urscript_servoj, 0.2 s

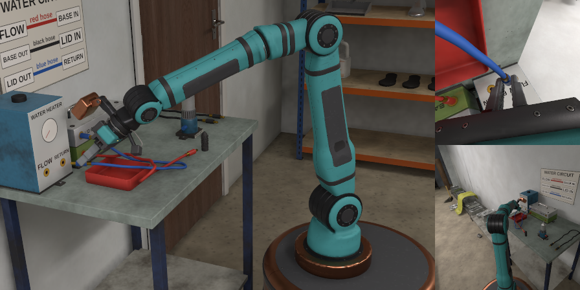R joints -27 5 105 -25 24 55, 783 330 79, 73 19 -65, 2 95 30, 14. Camera 280 1779 721, 9 -92 -38, -100 -8 -2
servoj([-0.4768, 0.0818, 1.8295, -0.4317, 0.4150, 0.9589])
rq_move(222)

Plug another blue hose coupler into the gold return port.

servoj([-0.4826, 0.1148, 1.8240, -0.7278, 0.4800, 1.3822])
rq_move(254)
